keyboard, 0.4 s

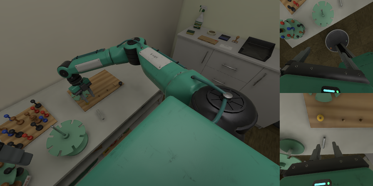R -314 577 427, 27 95 -18, 53 1 85, 41. L -286 257 32, 0 100 0, 99 0 14, 110. Base. Camera 687, 0 78 63, 100 0 0

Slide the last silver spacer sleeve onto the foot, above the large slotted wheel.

R> f18 w4 k7 e10 l10
